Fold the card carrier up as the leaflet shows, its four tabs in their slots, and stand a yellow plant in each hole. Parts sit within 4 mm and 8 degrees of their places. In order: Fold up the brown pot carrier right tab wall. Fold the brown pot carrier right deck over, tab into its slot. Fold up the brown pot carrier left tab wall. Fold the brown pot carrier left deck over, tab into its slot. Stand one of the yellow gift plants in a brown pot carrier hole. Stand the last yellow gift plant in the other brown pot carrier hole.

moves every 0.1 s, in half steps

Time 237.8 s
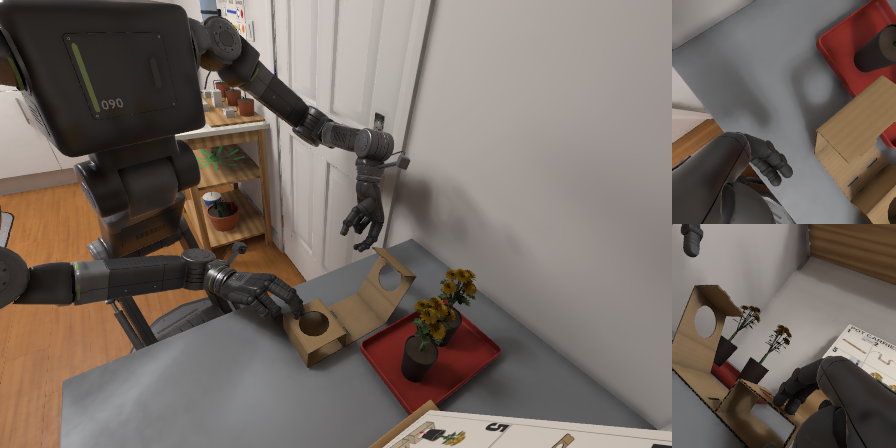C535 R484630353571562467557421475036t515521624i524572626m506572625r490541566l479539560e378589330 L515613395445552435436423492044t515481624i524423625m506423625r490459566l479461559e486579488

L446536501439488481500t500496500i500505500m500505500
L458526497440484483500t500498501i500505500m500504501
L472520494440482483500m500504500
L491512490443478482500t500495499i500503499m500503499r500499500
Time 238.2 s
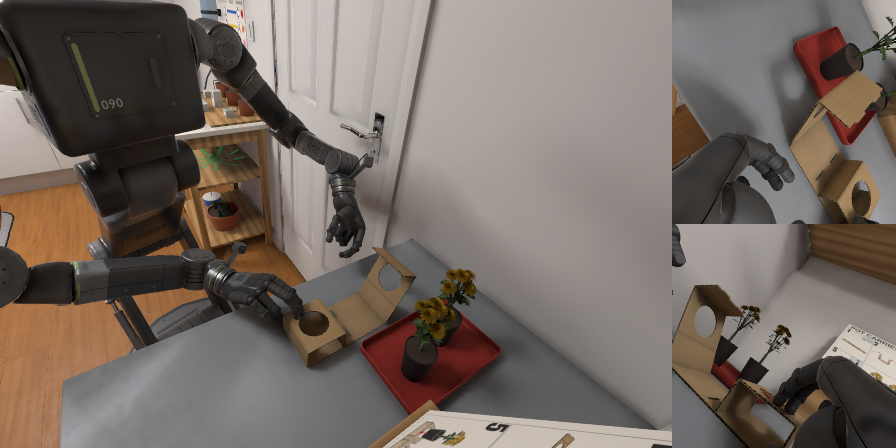C535 R484630353571562467557422475036t515521624i524572626m507572625r490541566l479539560e378589330 L508617394458526413427433515036t515478625i524428625m506428625r490460566l479461560e466588502

Ri500499499m499481493 L506508490444472483500t502478494i499511497m500511496r500499498l500499498
L526504489447468482500t500494499i500503500m500503500r500499500l500499500
L538500489450464481500t501487497i499506499m500506499r500500498l500499498
L552498494452460479500t499512503i501494502m500494502r500500501l500500501
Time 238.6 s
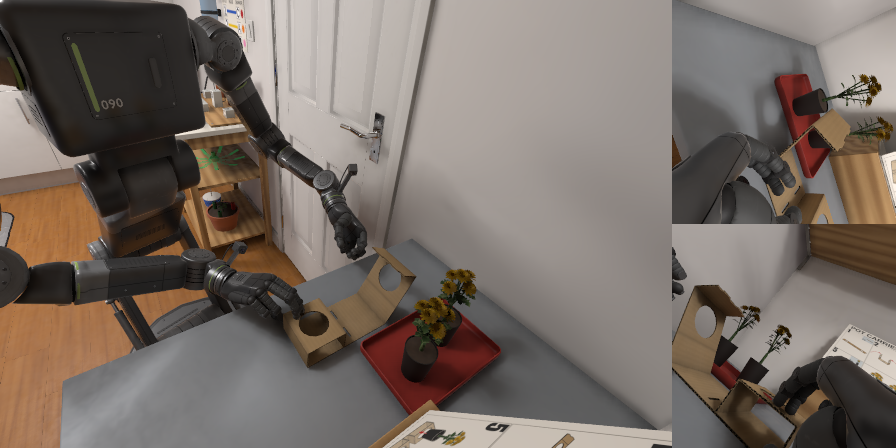C535 R484630353571562467557422475036t515521624i524572625m506572625r490541566l479539560e378589330 L514616392480496402415450519016t516465622i523435624m506434624r490459565l479460558e449596499

L558496501457458479500
L554494506466462483500
L540494507475470486500
L524496505486482491500
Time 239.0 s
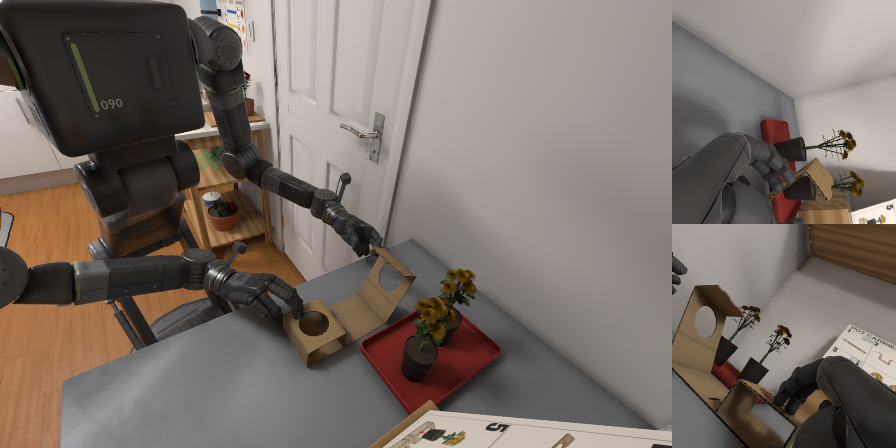C535 R484630353571562468557422475036t515521624i524572625m506572625r490541566l479539560e378589330 L524615394501476403407463508033t515477624i524429626m506429625r490459566l479461559e433606478

hold
hold
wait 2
Ri500499500 L501500496500500500500
L502500494
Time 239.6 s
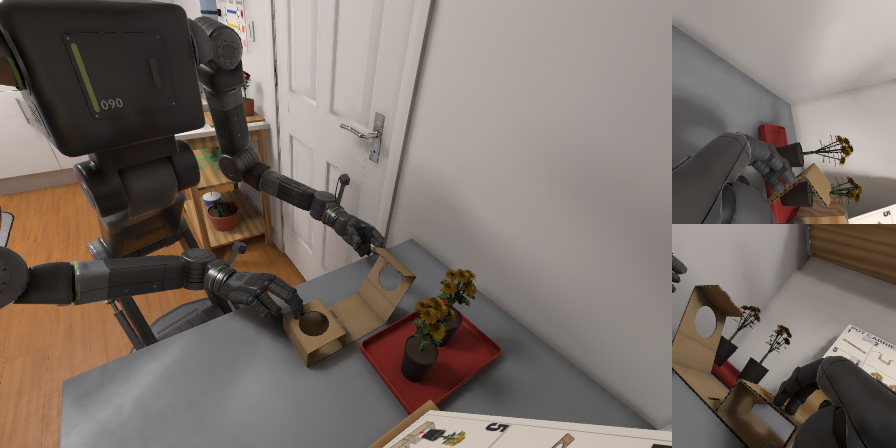C535 R484630353571562467557422475036t515521624i524572625m506572625r490541566l479539560e378589330 L525615394503475403407464507033t515477624i524429626m506429625r490459566l479461559e432607475

hold
hold
hold
Rm500481494 L519508479496500505500e523500490
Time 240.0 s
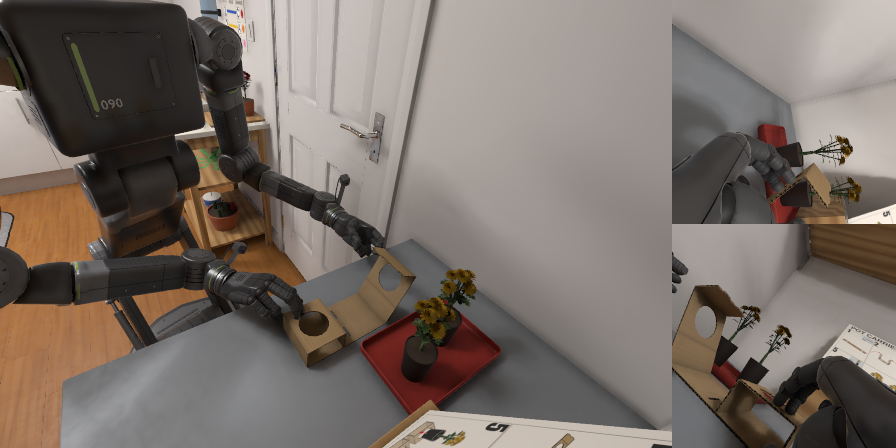C535 R484630353571562468557422475036t515521624i524572625m506572625r490541566l479539560e378589330 L525615393503475403407464507033t515477624i524429626m506429625r490459566l479461559e432607475

Ri500499501 L534514462495500509500e543500476
L539512453495500507500e547500467
L534506457
L524502464
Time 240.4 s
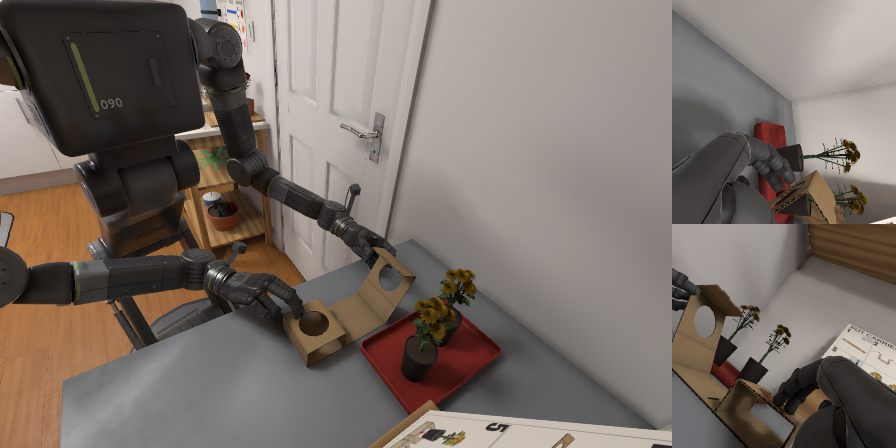C535 R484630353571562467556422475036t515521624i524572626m507572625r490541566l479539560e378589330 L532617385504472404408461508033t515477624i524429626m506429625r490459566l479461559e439607469

Ri500499499 L517500472
L510500485
hold
hold
L501500498
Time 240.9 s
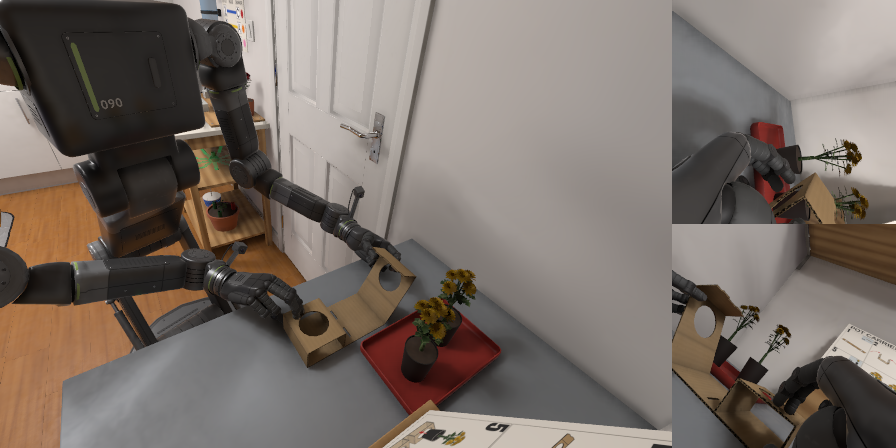C535 R484630353571562467556421475036t515521624i524572625m507572625r490541566l479539560e378589330 L534617383504472404408461508033t515477624i524429626m506429625r490459566l479461559e442607466

hold
Rm498481494
hold
L502502501
Ri499498500
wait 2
Lt500494500i500506500m500505500
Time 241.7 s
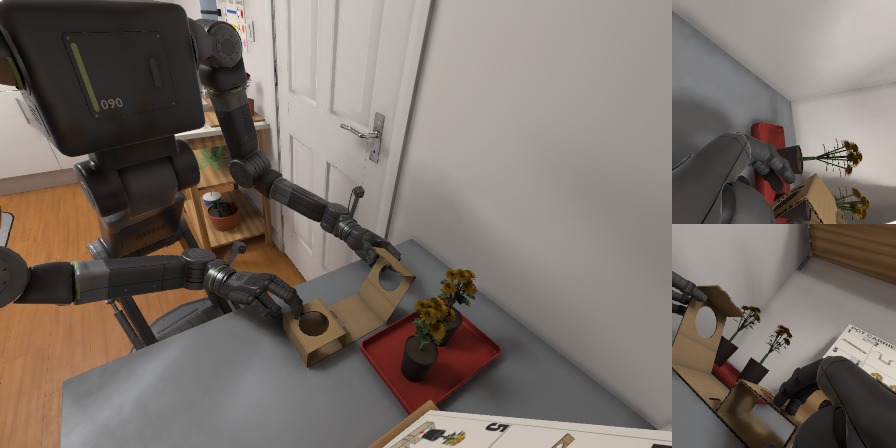C535 R484630353571562468557422475036t515521624i523572626m506572625r490541566l479539560e378589330 L534617383504472404408461508033t515477624i524429626m506429625r490459566l479461559e442607466

hold
Li500506500
Ri500499499 Lt500495500i500506500m500505500
Lt500496500i500506500m500505500
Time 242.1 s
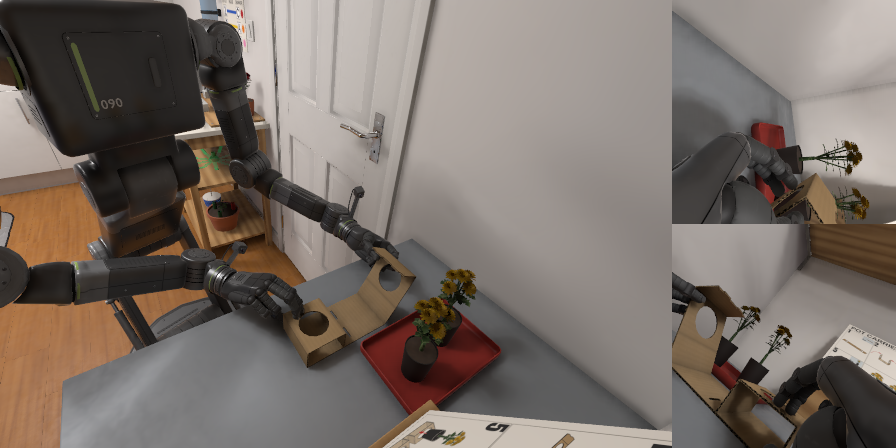C535 R484630353571562468557422475036t515521624i523572625m506572625r490541566l479539560e378589330 L534617383504472404408461508019t515470624i524437626m506435625r490459566l479461559e442607466

Lt500496500i500506500
Ri501499500 Lt500496500i500506500m500505500
Lt500496500i500506500m500505500
Lt500496500i500507500m500505500
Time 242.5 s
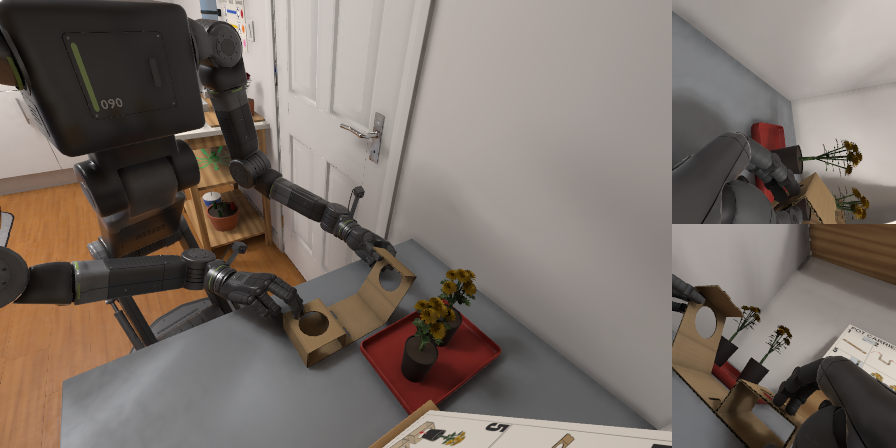C535 R484630353571562468557422475036t515521624i524572625m506572625r490541566l479539560e378589330 L534617383504472404408461508008t515466625i524444626m506441625r490459566l479461559e442607466

Li499504499m500505500
Lt499500500i499501499m500505500
Lt500500499m500505500
Rm500482493 Lt500497499i500503499m500501500
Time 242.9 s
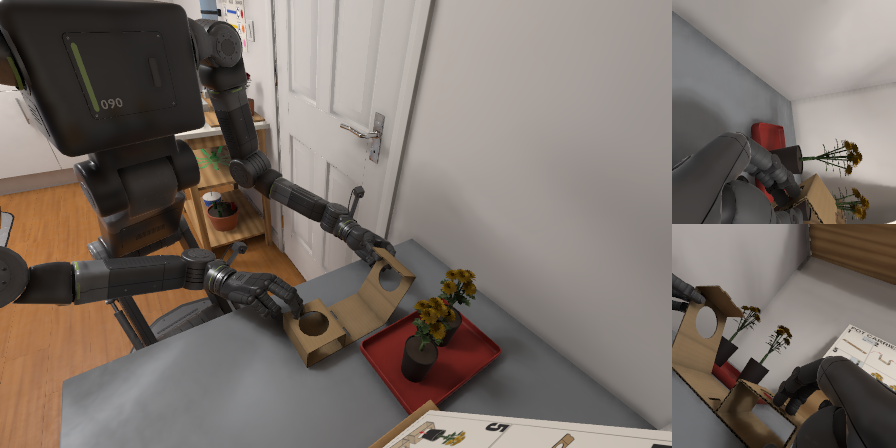C535 R484630353571562468557422475036t515521624i524572625m506572625r490541566l479539560e378589330 L534617383504472404408461508007t515468625i524446625m506446626r490459566l479461559e442607466

Lt501486496i499507498m500503498r500500499l500500499
Ri499499500 Lt502476492i498511496m499507495r500500497l500500497
Ri499499501 Lt503471489i497513495m499511494
Rm500481494 Lt503473489m499512493r500500497
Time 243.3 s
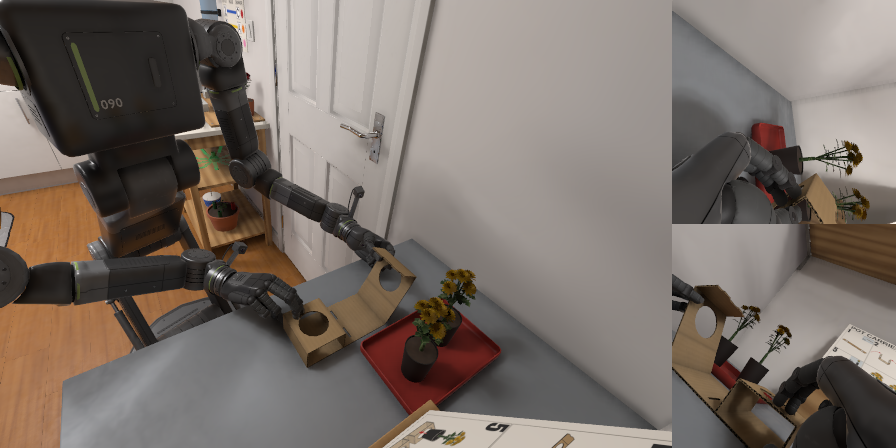C535 R484630353571562468557422475036t515521624i524572626m506572625r490541566l479539560e378589330 L534617383504472404408461507003t515464624i525448625m506445625r490460563l478460557e442607466

Lr500500497l501499498
Ll501499498
Lr500500497l501499498
Ri500498499 Lr500500497l500500498
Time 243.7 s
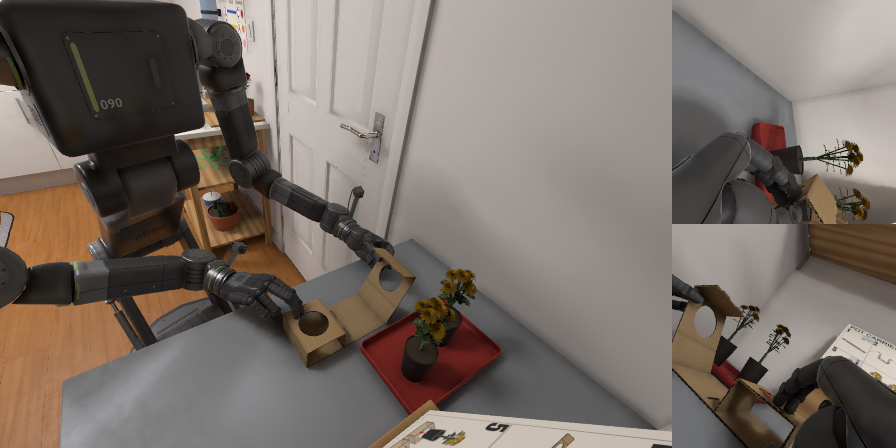C535 R484630353571562467556422474036t515521624i524572626m508572625r490541566l479539560e378589330 L534617383504473404408461507003t516464625i525448625m507445625r490459560l479459554e442607466

Rm498482495
Lr500499497l500500498
hold
L502498501
Li495513494r499499499l500499499
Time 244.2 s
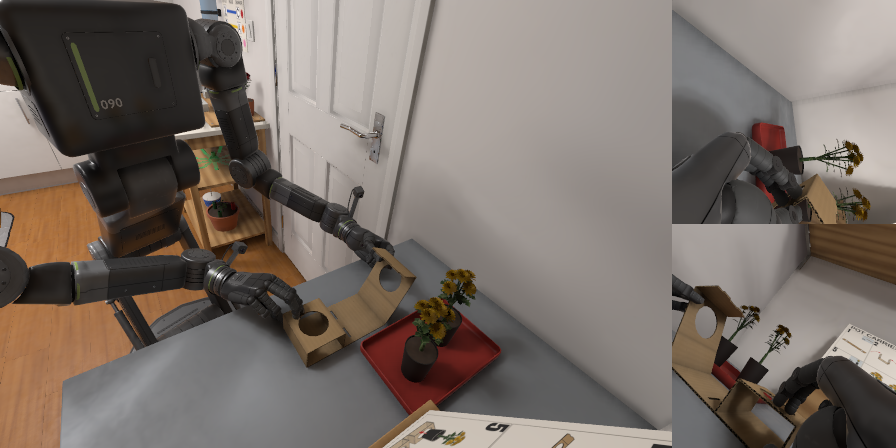C535 R484630353571562468557422475036t515521624i524572625m507572625r490541566l479539560e378589330 L534617383505473404408460507003t516464625i525448625m507446625r490459557l479459552e442607466

Rm499481495
hold
hold
L499496497507502488500
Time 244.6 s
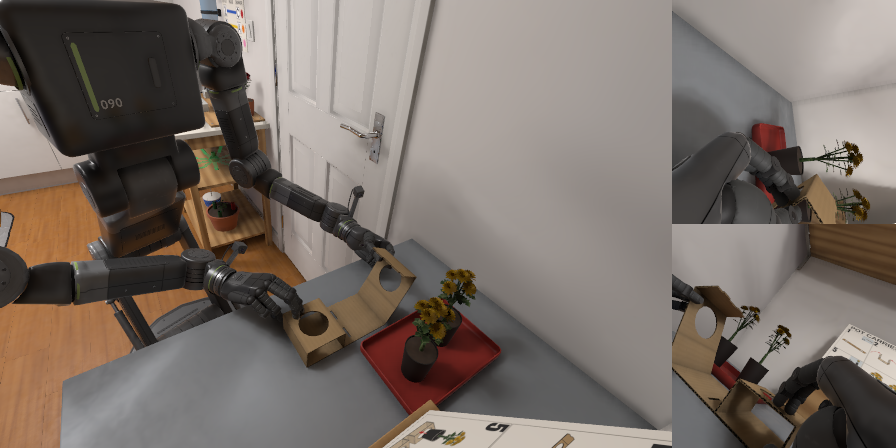C535 R484630353571562468557421475036t515521624i524572625m507572625r490541566l479539560e378589330 L534617383504473404408461507003t515464624i522448625m507446625r490458556l478458551e442607466

L496494494515502478500
L494494493516502476500
L494496493514502480500
L494498493512502481500
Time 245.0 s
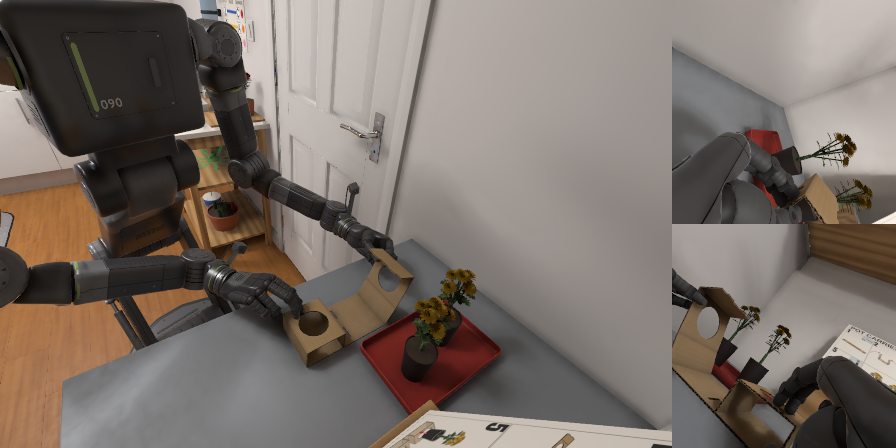C535 R484630353571562468557421475036t515521624i524572625m507572625r490541566l479539560e378589330 L533616382501482402404473504003t515465625i522447625m507446624r490458556l478458551e441607466

L492498493512502479500
L487498489516502474500m498510495r500499499
Rm498482494 L483496487522502470500
L479498483524502466500e490502505
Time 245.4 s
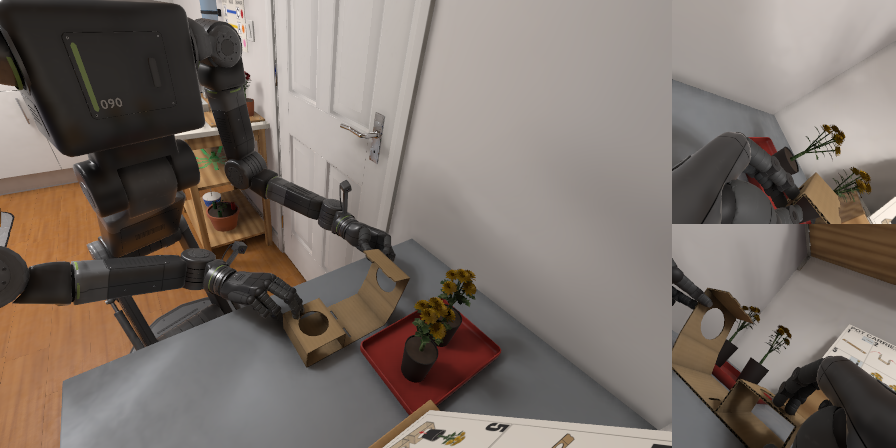C535 R484630353572562468557422475036t515521624i524572625m506572625r490541566l479539560e378589330 L530615380499495400400493501002t516465625i522447626m505448624r490457556l478458551e439607465

L477498482524502464500t501474489m500507497e495500513
L475500482524502464500e494500510
L477502482526502467500e490500505
L479504481525502469500e488502498
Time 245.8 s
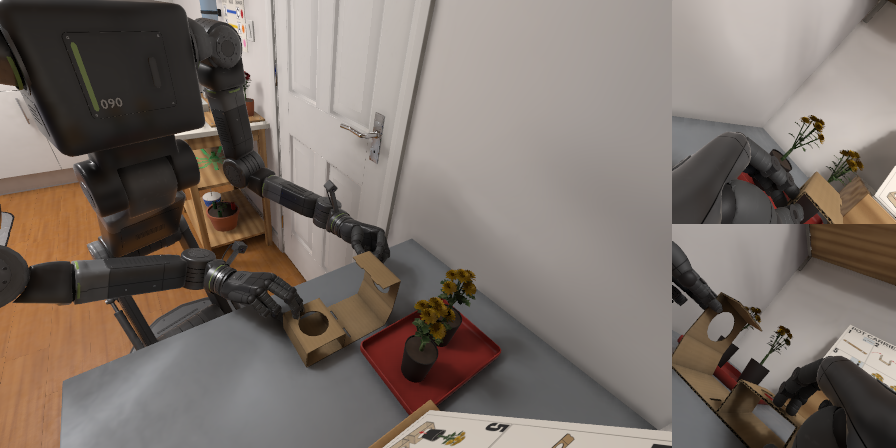C535 R484630354572562468557422475036t515521624i524572625m505572625r490541566l479539560e379589330 L526614378500511401401516501002t518464625i522447626m506448624r490457556l478458551e437607466

Rm500482494 L482508485522502470500e493502502
Ri500499500 L482512485522504472500t498474489e497500507
Rm501482494 L484512485521504474500e496500505
L484512485521502474500e490500498
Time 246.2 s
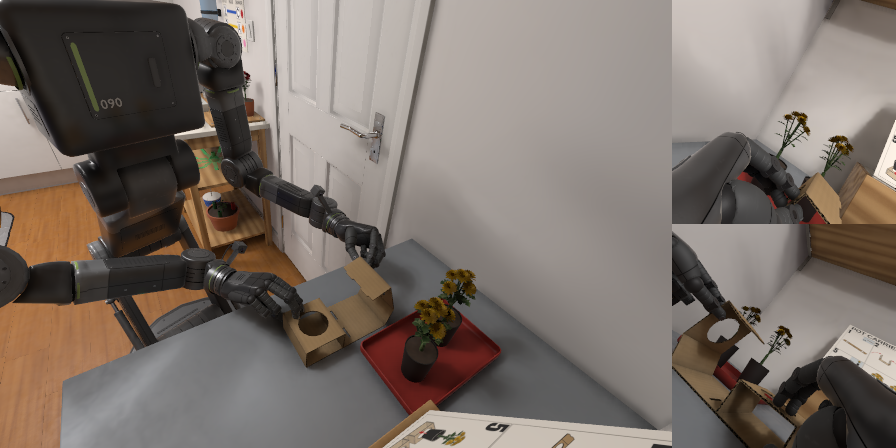C535 R484630353572562468557421475036t515521624i524572625m506572625r490541566l479539560e379589330 L522614375503524403406535505002t517464625i522447625m506447624r490457556l478458551e436607467

L482512485521502474500e485502494
L482512485522502470500e490500498
L482514485523502468500e493500502
L482514485523502468500e490500498
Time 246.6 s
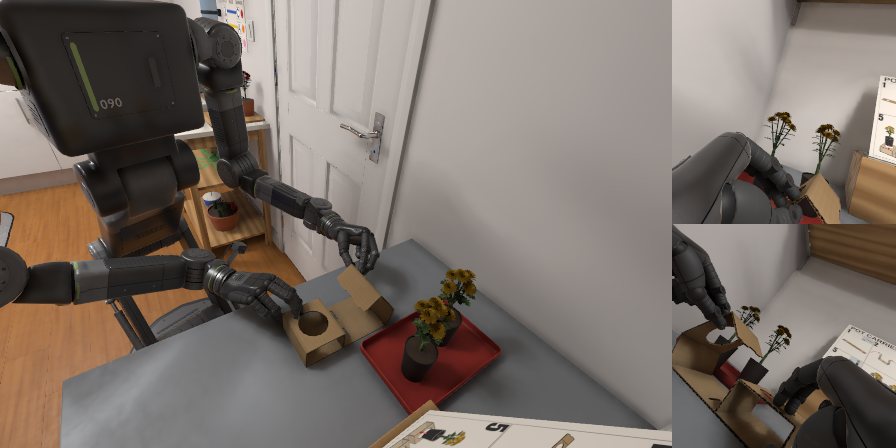C535 R484630353571562468557421475036t515521624i524572625m507572625r490541566l479539560e378589330 L519616373511536407416553511002t516464624i522448625m506447624r490457556l478458551e433607466

L480516484523502468500t498474489e486502492
L481516482525502469500e489500496
L481516482525502469500e493500502
Ri499500499 L486516486522504470500e494500500
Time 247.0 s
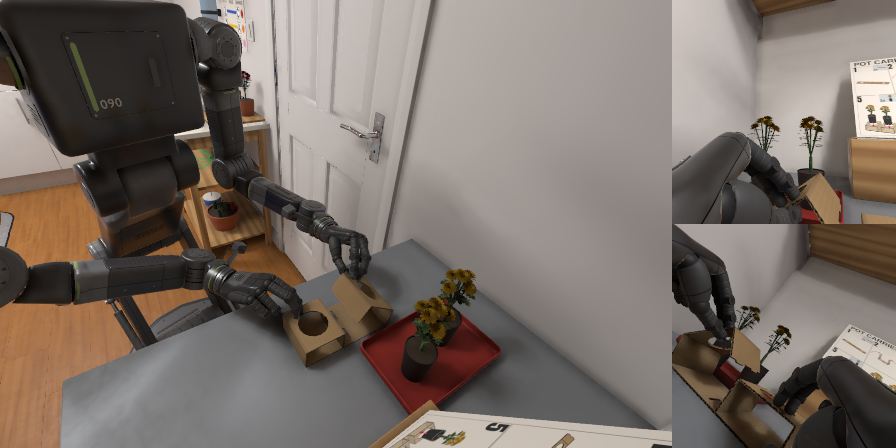C535 R484630353572562468557421475036t515521624i524572625m507572625r490541566l479539560e378589330 L515619371520547414430568520002t516464624i522448625m506447624r490457556l478458551e430608464

L489516489521504474500
L491516490520502476500
L491518490518502477500e493500497
Ri501500500 L491518490518502477500e497500501
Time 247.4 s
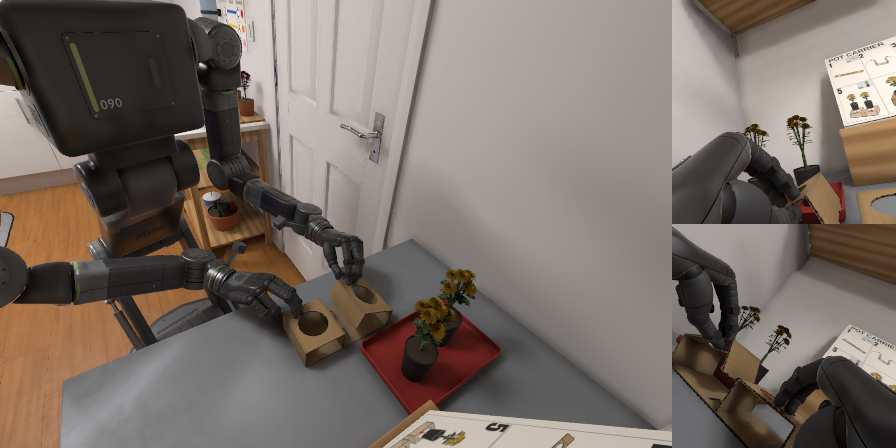C535 R484630353572562468557421475036t515521624i523572625m507572625r490541566l479539560e378589330 L514621370529552420443577529002t515464625i522448625m506447624r490457556l478458551e427608462

Ri501500501 L493518491519502477500e499500504
L495518492519502479500e502500505
L500518496515502482500t498474489m500507498e507500509
L501516496515502484500e508500507
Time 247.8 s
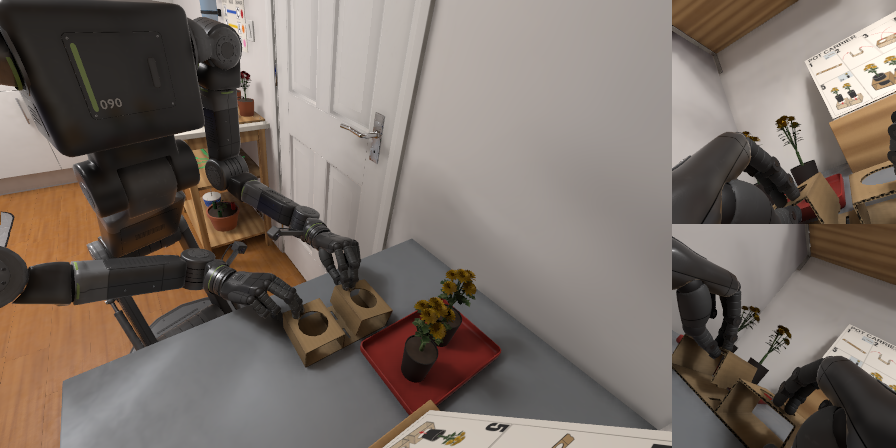C535 R484630353572562468557422475036t515521624i524572625m507572625r490541566l479539560e378589330 L513624369537555425455581538002t515465625i522448625m506447624r490457556l478458551e426608461

L503516497514500486500e506500507
L503512497510500491500e508500507
hold
Rm498483495 L503504499502502501500
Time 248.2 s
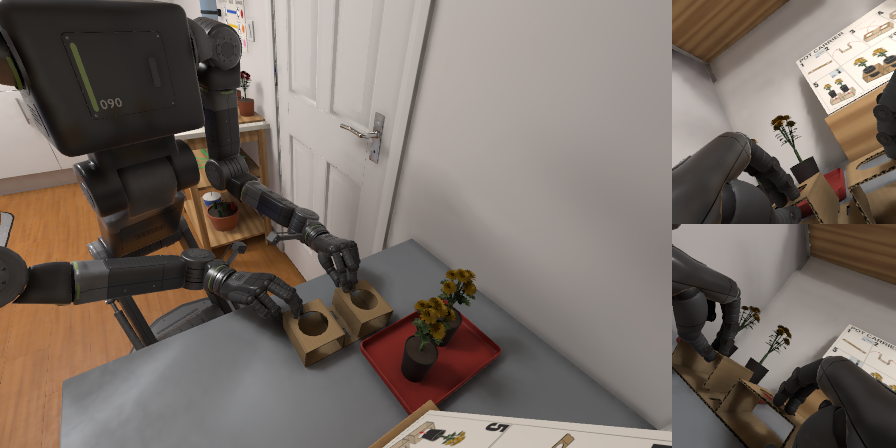C535 R484630353572562468557422475036t515521624i524572626m507572625r490541566l479539560e378589330 L513625369541556428460582541002t515465625i522448625m506446624r490457556l478458551e426607461

hold
hold
hold
Ri499499500 L493504491505500498500
Rm500483495 L484504485507500494500e497500507
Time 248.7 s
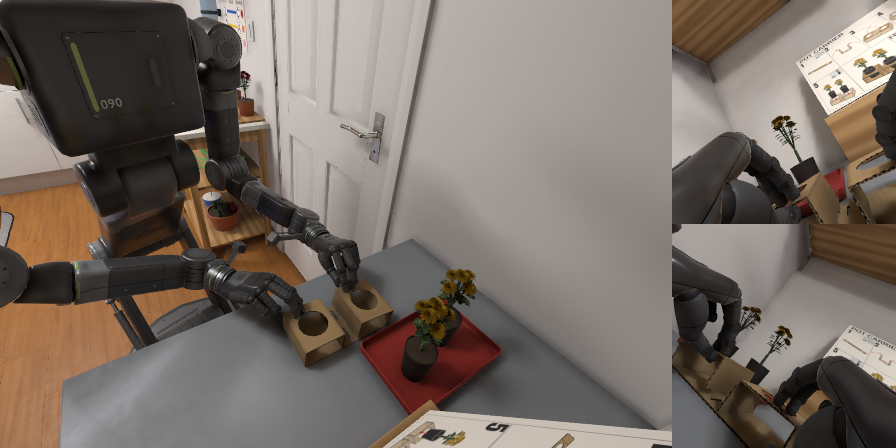C535 R484630354572562468557422475036t515521624i524572626m505572625r490541566l479539560e378589330 L513626369541556428461582541002t515465625i522448625m506446624r490457556l478458551e425607461

L486504486507502494500
L495504492505502498500
L500504496
Lt498474489
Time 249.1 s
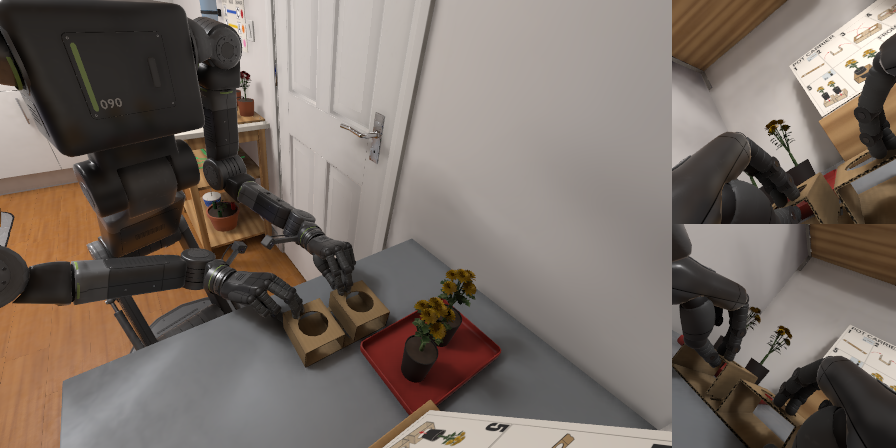C535 R484630353572562468557422475036t515521624i523572626m506572625r490541566l479539560e378589330 L510626367543556429464583543002t515465625i522448625m506446624r490457556l478458551e424607461

Ri501498499
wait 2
Rm500483495 L501504496505500498500e510500512
L500506496506500496500e509500514
L498508495507502494500
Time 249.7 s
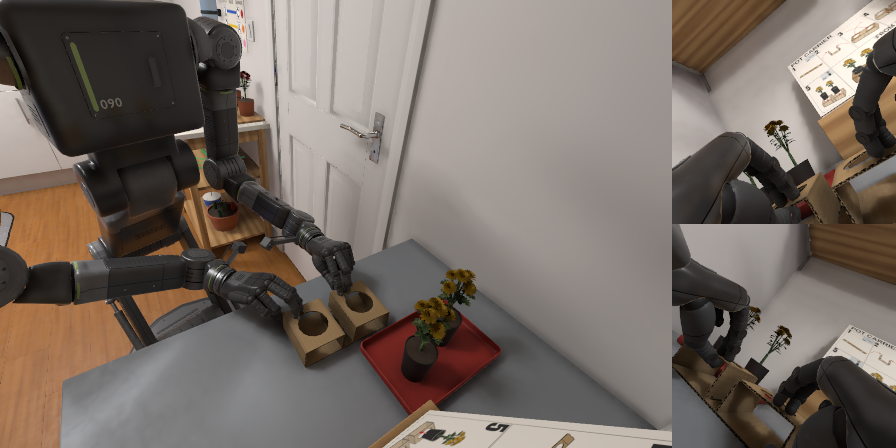C535 R484630353572562468557422475036t515521624i524572625m506572625r490541566l479539560e378589330 L510626367545556430465583544002t514465625i522448625m506446624r490457556l478458551e425607461

L500508496506502496500
Ri499499500 L500506496506502496500e508502512
L500506496508500497500
hold
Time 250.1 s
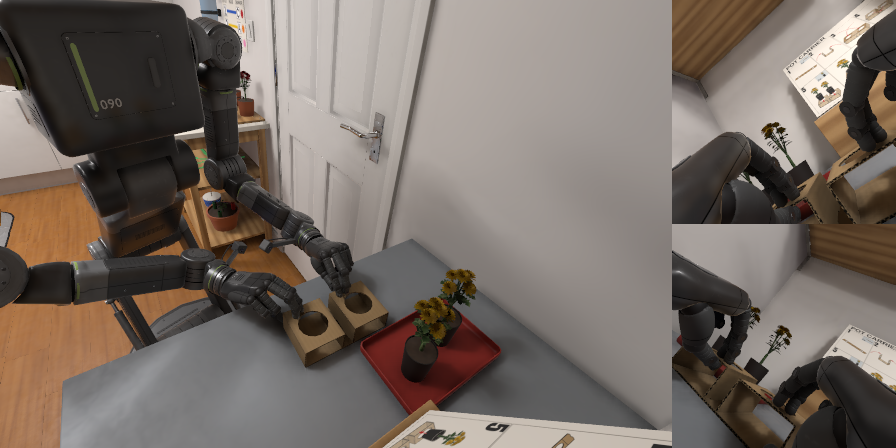C535 R484630353572562468557421475036t515521624i524572625m506572625r490541566l479539560e378589330 L509627367547556431469583546002t514465624i522448625m506446624r490457556l478458551e425608462

hold
Ri500500501
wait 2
Ri500499500 Lt498486496i499506498m500503499
Lt501500500i500501500m500501500
Lt500501500i500499500m500499500
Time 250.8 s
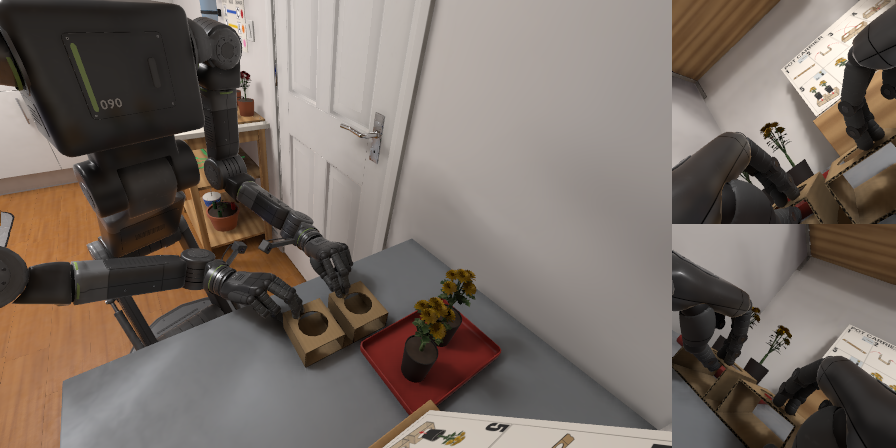C535 R484630353572562468557422475036t515521624i524572626m506572625r490541566l479539560e378589330 L509627367547556432469583547005t515466625i522447626m506446624r490457556l478458551e425608462

Lt500501500i500499500m500498500
Lt500501499i500498499m500497500
Ri500499499 Lt500502499i500498499m500497500
Lt500507500i500487500m500491501r500500503l500501502
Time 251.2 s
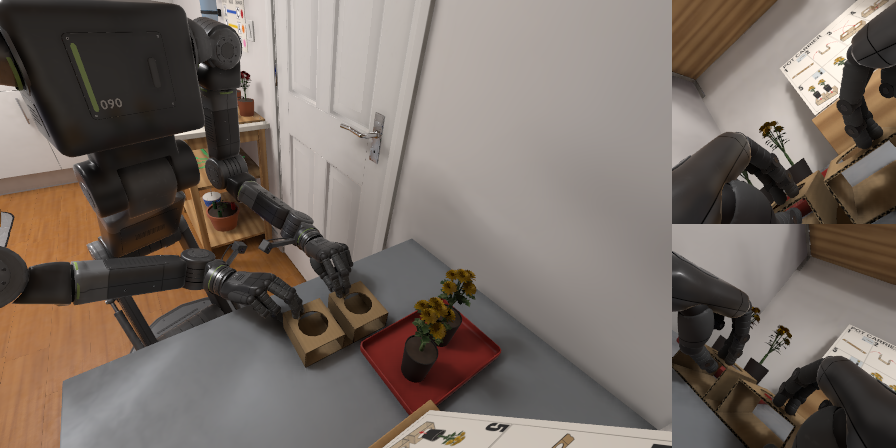C535 R484630353572562468557421475036t515521624i524572626m506572625r490541566l479539560e378589330 L509627367547557432469582548008t515467624i522445625m506443624r490457556l478458551e425608463

Lt500512500i500482499m500486501r500501504l501503503
Lt500511500i501480499m500486500r500502507l501502505
Li501491500m500491500l500501503
Rm500484494 Li501498501r500500504l500500502
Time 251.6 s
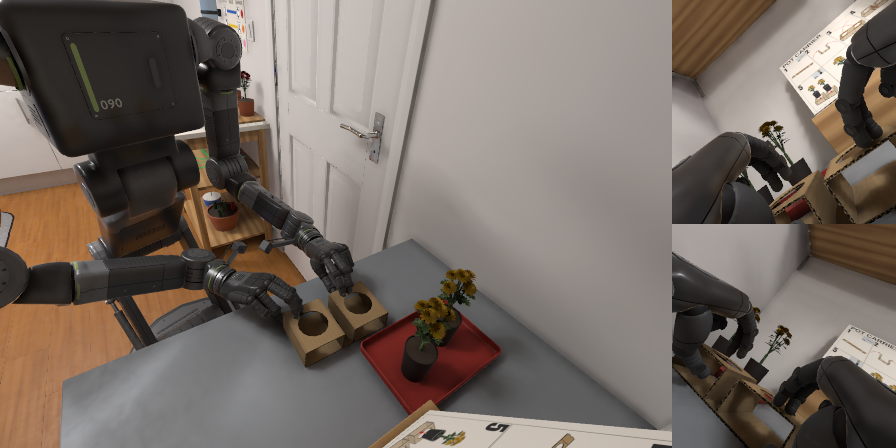C535 R484630353572562468557421475036t515521624i524572625m506572625r490541566l479539560e378589330 L509627367547557432469582548038t514479624i523425625m506428625r490459563l478461556e426608463

Lr500500502l500500502
Ri500499500 L498500506r500500502
L492498516
R496512499m499483495 L483496532r500500502l501500502
